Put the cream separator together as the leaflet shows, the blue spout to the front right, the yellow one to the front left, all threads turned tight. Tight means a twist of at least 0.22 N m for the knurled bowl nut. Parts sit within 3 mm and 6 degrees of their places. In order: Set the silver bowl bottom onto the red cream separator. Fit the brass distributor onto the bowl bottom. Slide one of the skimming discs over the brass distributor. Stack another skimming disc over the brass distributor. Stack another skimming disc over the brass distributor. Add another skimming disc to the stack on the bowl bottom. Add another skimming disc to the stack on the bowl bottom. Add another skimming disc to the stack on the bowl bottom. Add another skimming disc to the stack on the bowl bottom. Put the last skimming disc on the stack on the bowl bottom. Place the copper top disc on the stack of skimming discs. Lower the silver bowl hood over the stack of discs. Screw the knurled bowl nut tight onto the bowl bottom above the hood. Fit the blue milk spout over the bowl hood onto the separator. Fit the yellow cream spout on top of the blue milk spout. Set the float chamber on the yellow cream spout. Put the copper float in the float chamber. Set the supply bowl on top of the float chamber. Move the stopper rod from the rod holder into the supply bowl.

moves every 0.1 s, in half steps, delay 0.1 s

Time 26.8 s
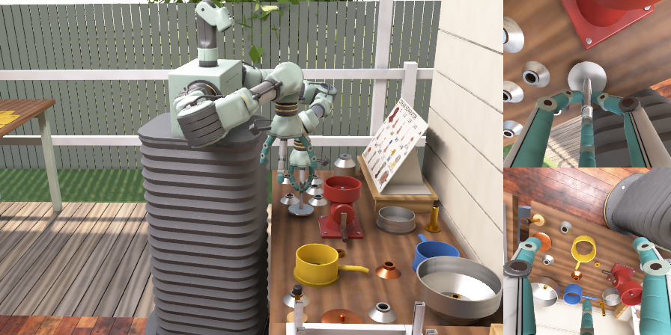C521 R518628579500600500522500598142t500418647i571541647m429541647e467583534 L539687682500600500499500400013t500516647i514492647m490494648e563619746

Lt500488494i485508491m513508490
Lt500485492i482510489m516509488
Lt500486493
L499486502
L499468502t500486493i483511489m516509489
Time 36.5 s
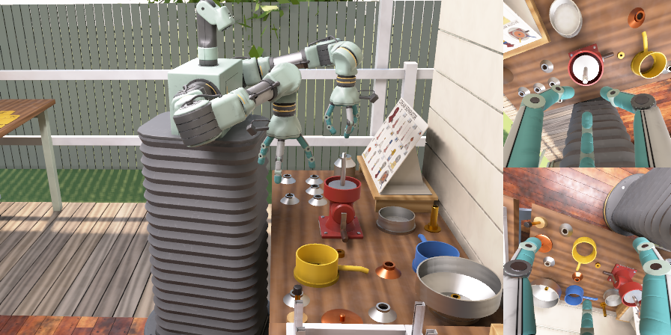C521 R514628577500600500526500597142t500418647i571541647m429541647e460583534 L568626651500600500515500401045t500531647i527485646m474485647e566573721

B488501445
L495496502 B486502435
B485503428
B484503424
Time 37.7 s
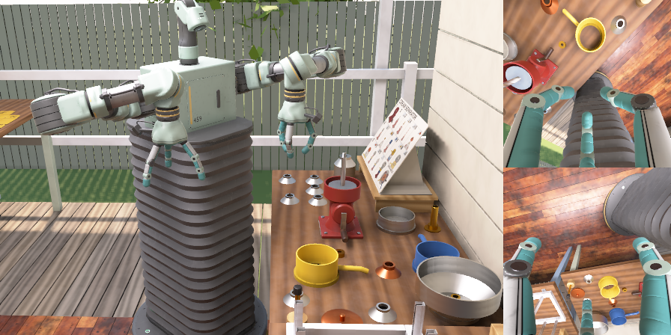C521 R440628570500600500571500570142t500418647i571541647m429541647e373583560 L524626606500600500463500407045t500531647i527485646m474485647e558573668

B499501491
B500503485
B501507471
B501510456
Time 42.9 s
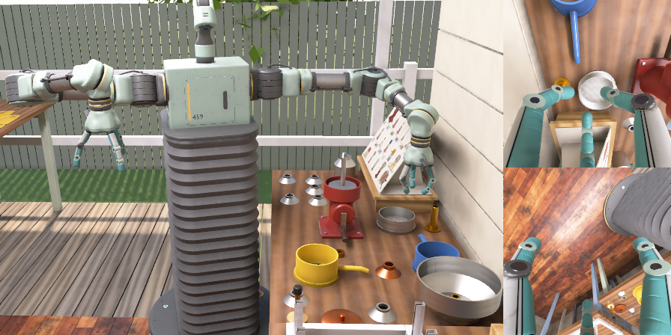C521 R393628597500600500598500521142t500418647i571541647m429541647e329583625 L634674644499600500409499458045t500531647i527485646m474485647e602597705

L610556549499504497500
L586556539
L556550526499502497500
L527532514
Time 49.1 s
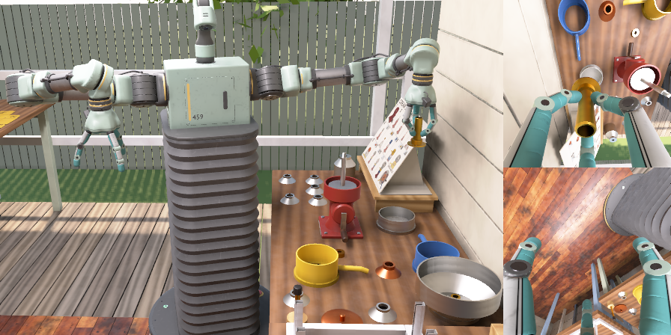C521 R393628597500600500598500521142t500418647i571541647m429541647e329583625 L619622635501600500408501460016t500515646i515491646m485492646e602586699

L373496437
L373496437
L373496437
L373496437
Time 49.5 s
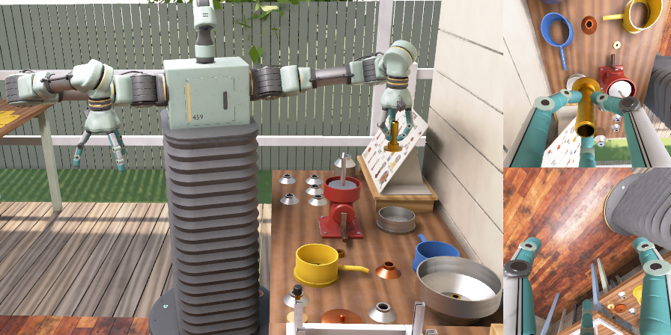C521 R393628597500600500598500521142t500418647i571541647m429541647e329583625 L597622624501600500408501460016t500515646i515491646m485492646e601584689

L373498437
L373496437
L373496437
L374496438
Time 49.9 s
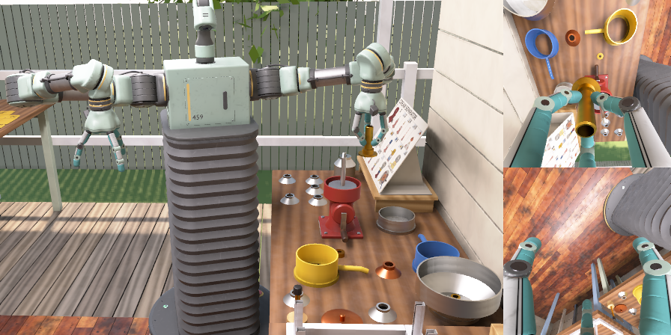C521 R393628597500600500598500521142t500418647i571541647m429541647e329583625 L576622613501600500408501460016t500515646i515491646m485492646e598581674

L374498438
L374498438
L374496438
L375496436
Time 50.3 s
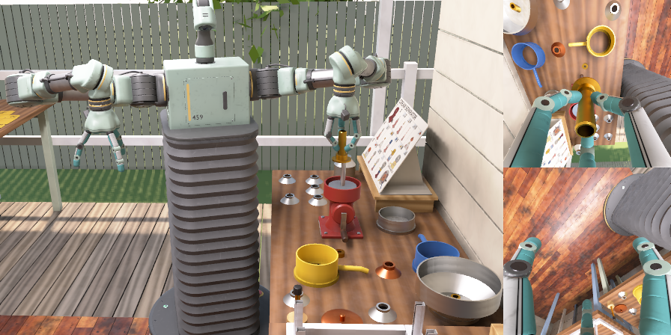C521 R392628597500600500598500521142t500418647i571541647m429541647e329583625 L555622602500600500408500460016t500515646i515491646m485492646e591580656

L375496436
L374496438
L374496438
L376498438e409502402
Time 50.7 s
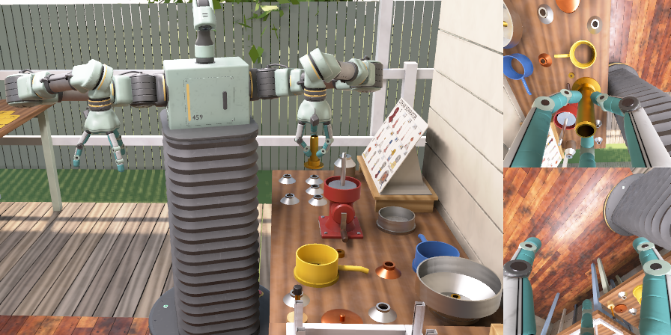C521 R392628597500600500598500521142t500418647i571541647m429541647e329583625 L533622590500600500408500460016t500515646i515491646m485492646e578579638

L376498438e399504405
L376496438
L376496438
L377496437
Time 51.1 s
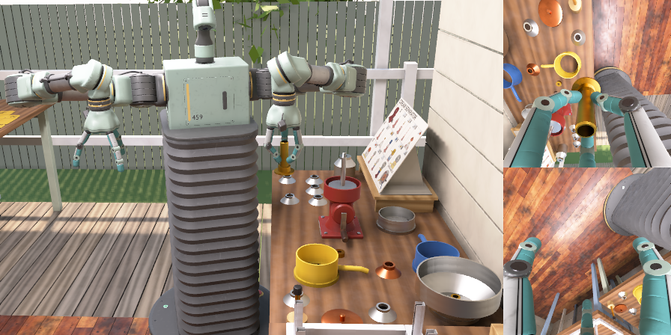C521 R392628597500600500598500521142t500418647i571541647m429541647e329583625 L512622579500600500408500460016t500515646i515491646m485492646e560579623

L379496437i479514486m524513485
L382496441
L401496451
L424498463
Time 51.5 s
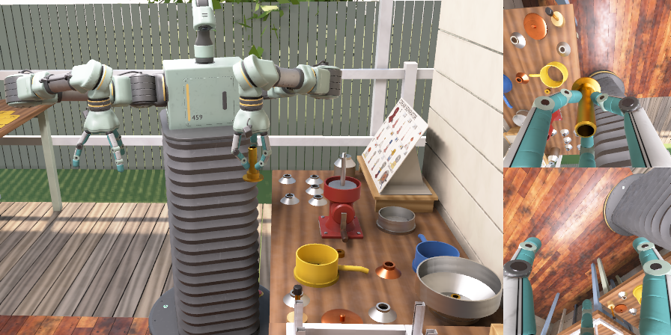C521 R392628597500600500598500521142t500418647i571541647m429541647e329583625 L491622568500600500409500460016t500515646i516492646m486491646e540577613

L457498479
hold
hold
hold
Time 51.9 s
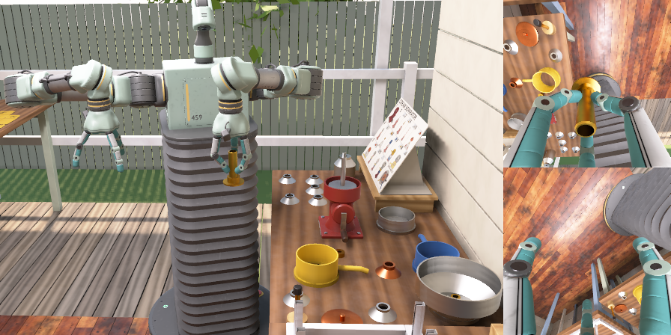C521 R392628597500600500598500521142t500418647i571541647m429541647e330583625 L483622564500600500409500460016t500515646i516492646m486491646e534576612

hold
hold
hold
hold
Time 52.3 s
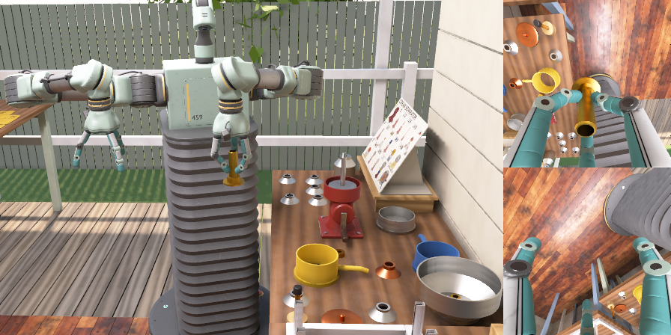C521 R392628597500600500598500521142t500418647i571541647m429541647e329583625 L483622564500600500409500460016t500515646i516492646m486491646e534576612

hold
L505498504i477512486m522514485
L507498505
hold
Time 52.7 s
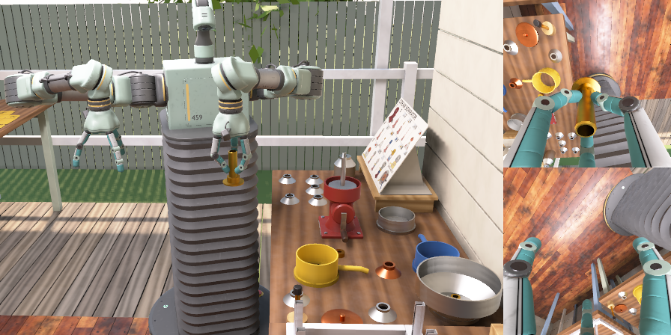C521 R392628597500600500598500521142t500418647i571541647m429541647e329583625 L483622564500600500408500460016t500515646i515491646m486492646e534576612

hold
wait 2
B500499502
B500498508
B501496517
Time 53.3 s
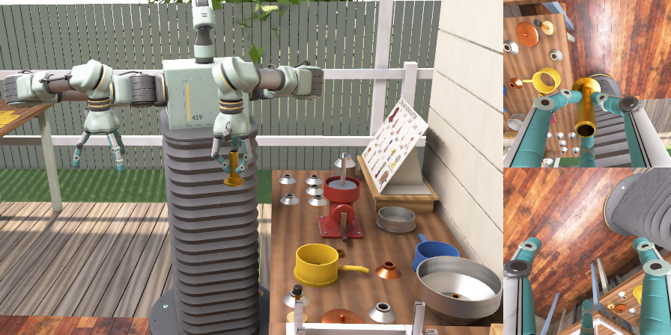C521 R392628596500600500598500521142t500418647i571541647m429541647e330583624 L484622564500600500409500459016t500515646i515491646m486492646e535576612

B502494526
L501498503 B502492533
B502491540
B503489548
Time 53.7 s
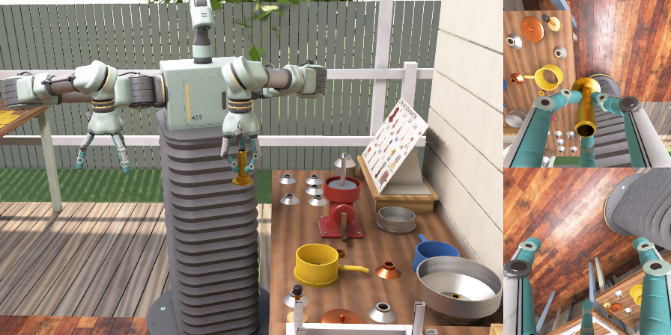C521 R398628590500600500596500529142t500418647i571541647m429541647e334583611 L492622566500600500412500452016t500515646i515491646m486492646e539576618

B504488555
B504486561
B504485566
B505484572
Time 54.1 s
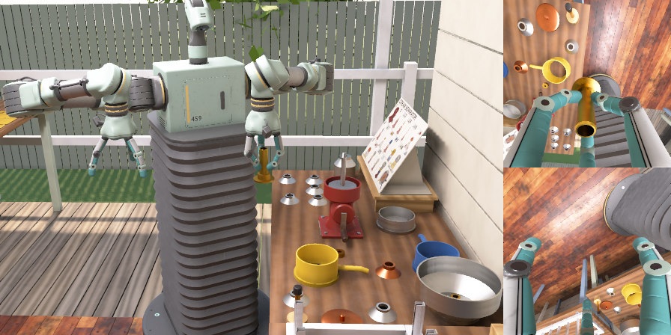C521 R411628580500600500590500544142t500418647i571541647m429541647e345583589 L508622571500600500421500439016t500515646i515491646m486492646e546577631

B506483577
B506482580
B506481583
B506481585
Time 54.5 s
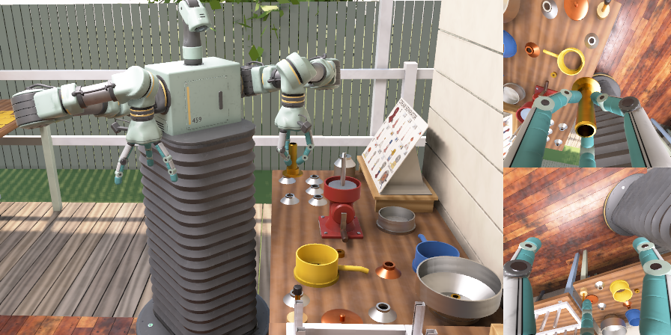C521 R432628569500600500578500563142t500418647i571541647m429541647e366583562 L528622581500600500437500423016t500515646i515491646m486492646e552577649

B506480587
B506480587
Li478514486m523513485 B506480587
B506481586
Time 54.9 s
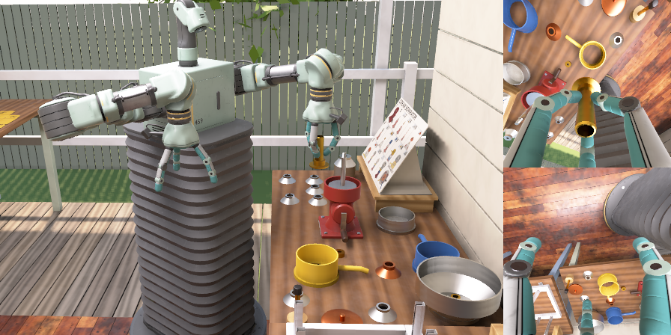C521 R457628562500600500560500580142t500418647i571541647m429541647e395583540 L547622598500600500458500409016t500515646i515491646m486492646e554577670

B506481584
B506482582
B505483579
B505483575
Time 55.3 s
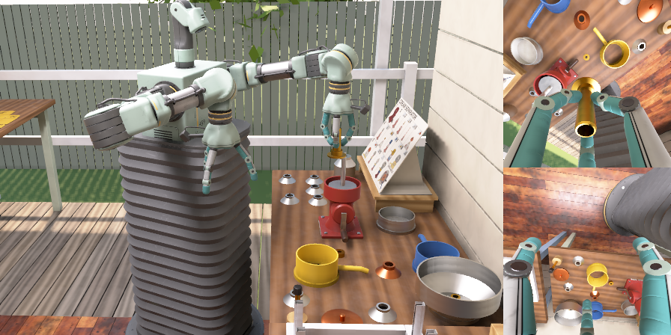C521 R483628562500600500538500592142t500418647i571541647m429541647e428583526 L561622619500600500481500402016t500515646i516492646m486492646e550577690

B505484570
B504485564
B504487558
B503488552
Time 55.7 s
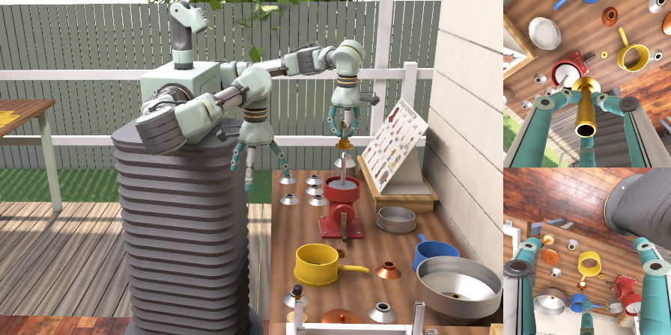C521 R503628567500600500520500598142t500418647i571541647m429541647e455583520 L568622638500600500501500400016t500515646i516492646m486492646e544577705

B503490545
B502491538
B502493530
B501495522
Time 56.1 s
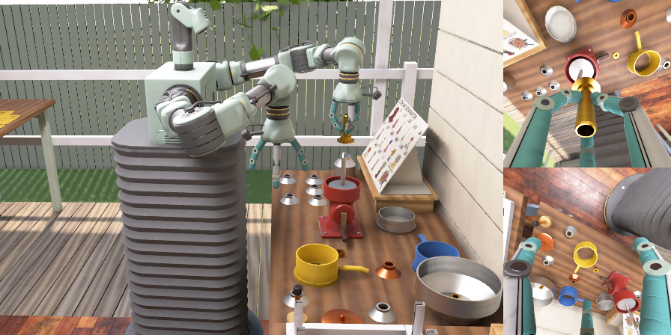C521 R515628572500600500507500600142t500418647i571541647m429541647e472583519 L571622650500600500513500401016t500515646i516492646m486492646e539577713

B501497514
hold
hold
hold
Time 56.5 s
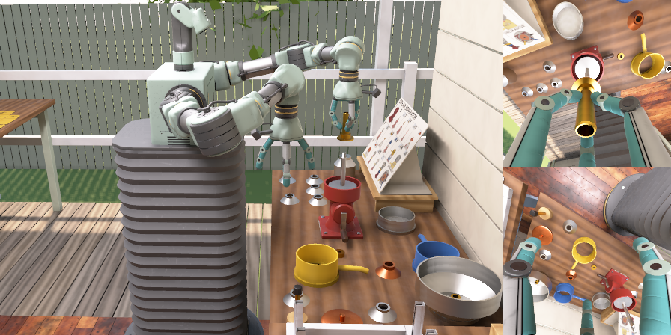C521 R518628573500600500504500600142t500418647i571541647m429541647e475583520 L572622654500600500517500401016t500515646i516492646m486492646e538577715

hold
L506472502
L517448501
L543434501
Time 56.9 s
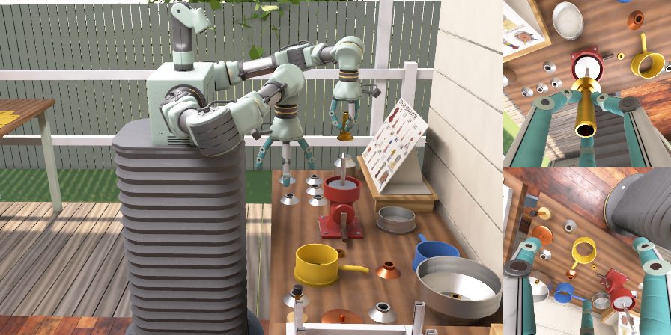C521 R518628573500600500504500600142t500418647i571541647m429541647e475583520 L572620654500600500517500401016t500515646i516492646m486492646e538574714

L556442500
L523476503
L471512503i477512485m522514485
L443560506
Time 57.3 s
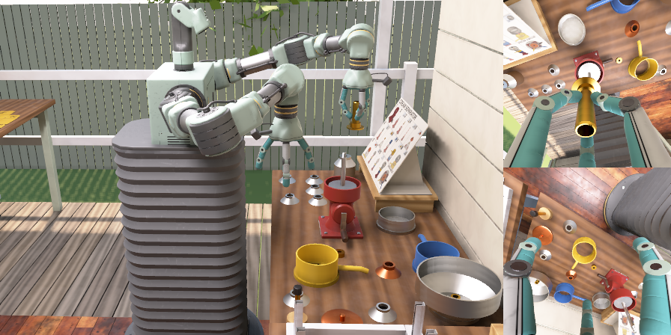C521 R518628573500600500504500600142t500418647i571541647m429541647e475583520 L579613653500600500517500401016t500515646i516492646m486492646e536569709

L449590507
L470594505e516578524
L484580502e513570510
L494548499i478513486e506542501
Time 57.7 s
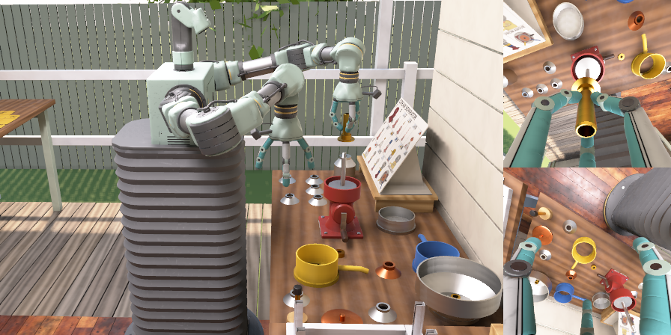C521 R518628574500600500504500600142t500418647i571541647m429541647e475583520 L571627654500600500517500401016t500515646i515491645m485492646e539581716

Le503520499
hold
hold
hold
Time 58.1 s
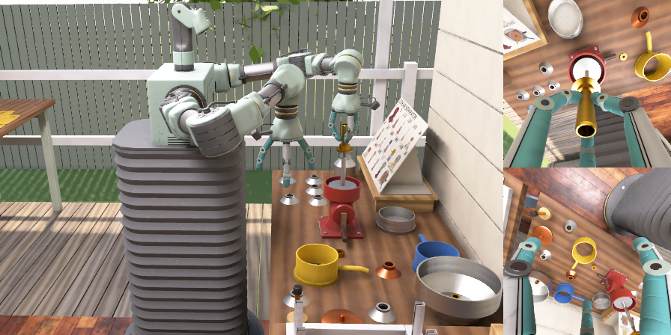C521 R518628573500600500504500600142t500418647i571541647m429541647e475583520 L571631654500600500517500401016t500515646i515491645m485492646e539583716

hold
hold
hold
hold
hold
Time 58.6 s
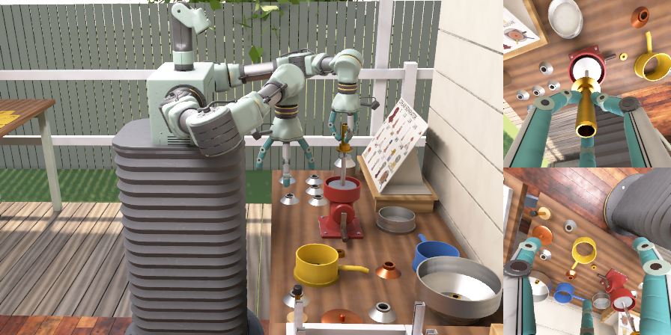C521 R518628573500600500504500600142t500418647i571541647m429541647e475583520 L571632654500600500517500401016t500515646i515491645m485492646e539583716

L497500501
L498504499
L498510499
L497512501
L497512503
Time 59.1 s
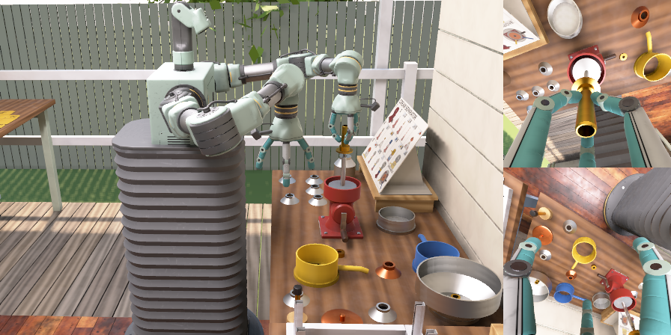C521 R518628573500600500504500600142t500418647i571541647m429541647e475583520 L571633653500600500517500401016t500515646i515491645m485492646e540585716

L497510503
L497510503
L497512501
L497512501
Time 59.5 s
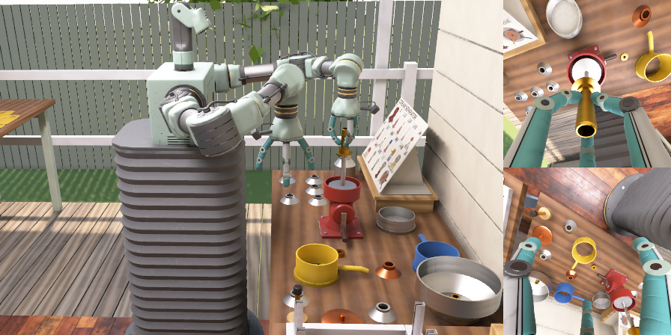C521 R518628573500600500504500600142t500418647i571541647m429541647e475583520 L571636653500600500517500401016t500515646i515491645m485492646e540586716

L499512502i479514486m523513485
L498510504
L497510503
L497510503
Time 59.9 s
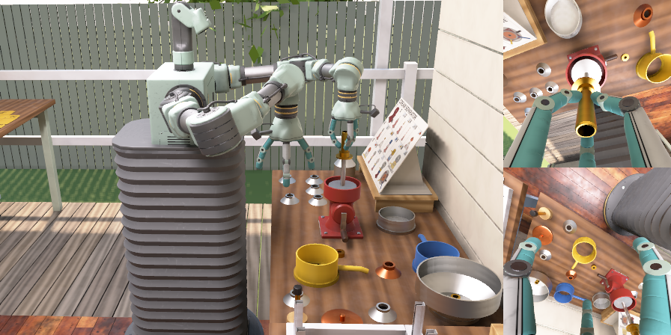C521 R518628573500600500504500600142t500418647i571541647m429541647e475583520 L571638653500600500517500401016t500515646i516492645m486492646e540588716

L497510503
L497508503
hold
hold
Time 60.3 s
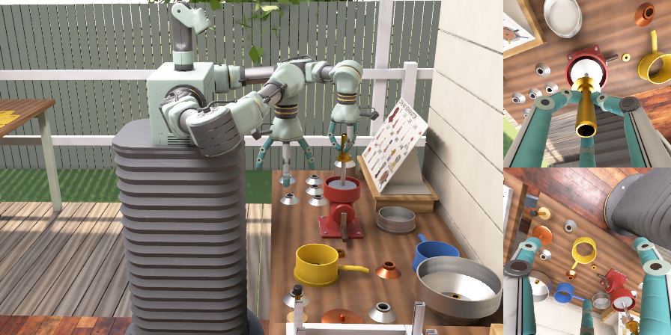C521 R518628573500600500504500600142t500418647i571541647m429541647e475583520 L571640653500600500517500401016t500515646i516492645m486492646e540589717

hold
L497522501
L499550502
L499572502
L498578504
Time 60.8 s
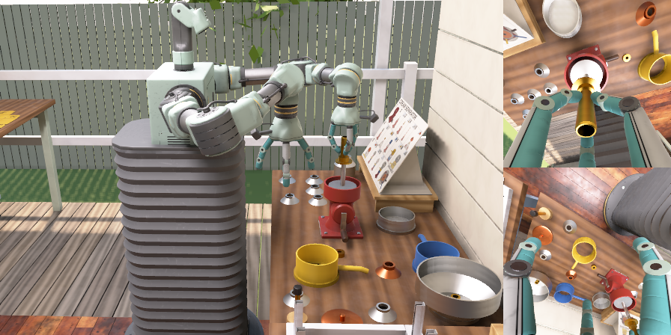C521 R518628573500600500504500600142t500418647i571541647m429541647e475583520 L571645653500600500517500401016t500515646i516492645m486492646e540594717

L497576503
L497572503
L497560501
L497546501
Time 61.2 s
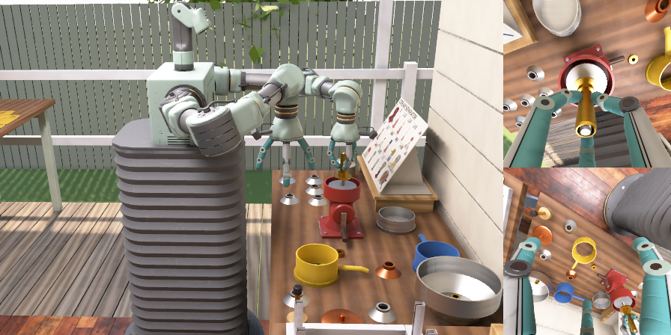C521 R518628573500600500504500600142t500418647i571541647m429541647e475583520 L571659653500600500517500401016t500515646i516492645m486492646e540602717

L497526501
Li478512486m522514485
hold
hold
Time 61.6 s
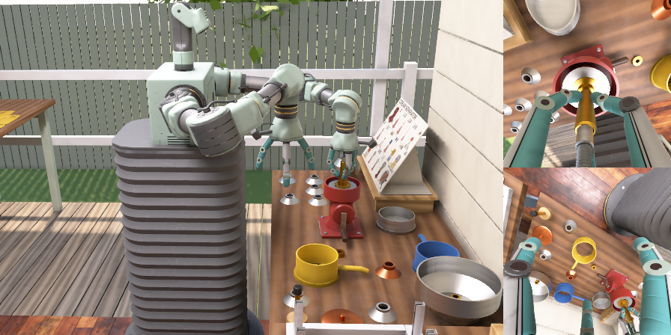C521 R518628573500600500504500600142t500418647i571541647m429541647e475583520 L571663653500600500517500401016t500515646i515491645m486492646e540604717

Lt500491496i488507494m512507494
L497498503t500501500i500501500m501500500e499508497
L497496503t500502500i501500500m499499500e500506496
L497492503t500502500i502499500m498499500e500504496
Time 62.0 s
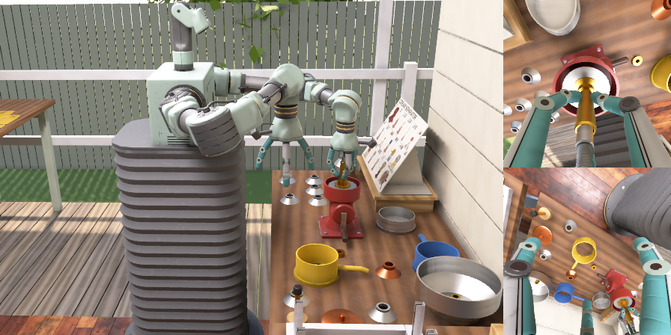C521 R518628573500600500504500600142t500418647i571541647m429541647e475583520 L571663653500600500517500401019t500516646i517491646m485491646e540605717

L497470501t500503500i503498500m497498500
L497444501t500509500i507496500m493496500
L497408503t500517500i514491500m486492500
L493386510t500516500i511493500
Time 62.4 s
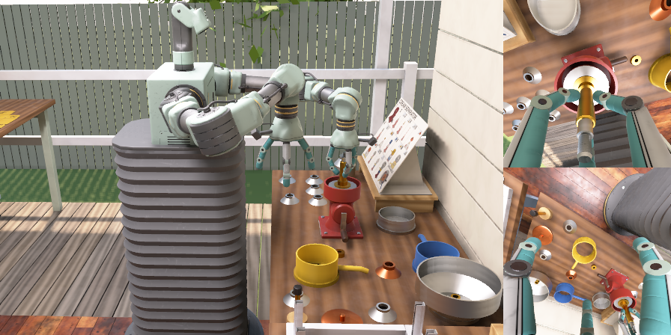C521 R518628573500600500504500600142t500418647i571541647m429541647e475583520 L571658653500600500517500401030t500523646i521488646m480489646e540600717

L488384534t500510500
L476400561
L466432594e487468592
L458460615
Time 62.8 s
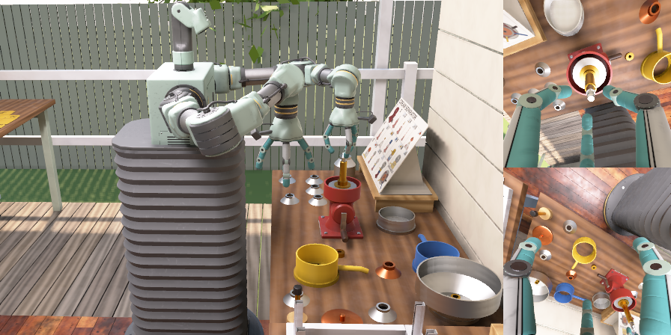C521 R518628573500600500504500600142t500418647i571541647m429541647e475583520 L569640659501600500516500401054t500536647i530483646m470483647e539589726

L454484628
L451496631
L451502631
L451506629
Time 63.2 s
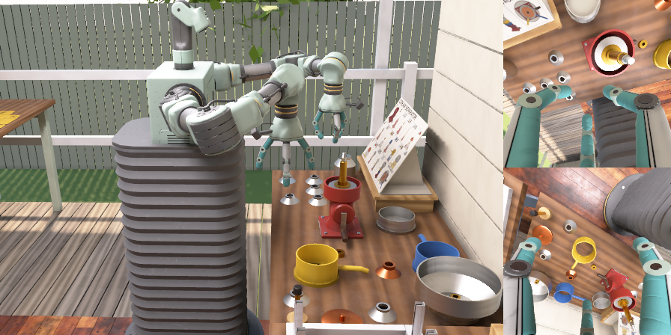C521 R518628574500600500504500600142t500418647i571541647m429541647e475582519 L562637680501600500517500401055t500536647i531482646m469482647e533589747

L451510629
L451514629
L453518630e425516609
L454522628e418520604
